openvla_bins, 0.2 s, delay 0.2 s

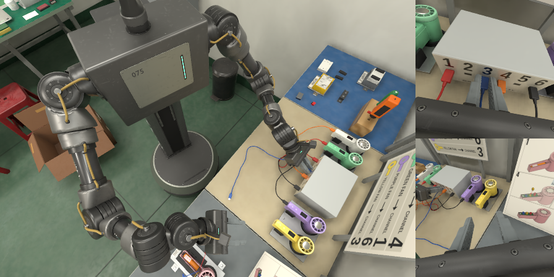R 103 290 605, 82 27 50, -2 89 -45, 43. L 442 134 858, 63 73 27, -65 68 -32, 15. Base. Camera 894, -2 -45 -89

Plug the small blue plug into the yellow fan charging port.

128 128 128 128 128 128 100 127 128 128 128 128 128 69 128 128 128
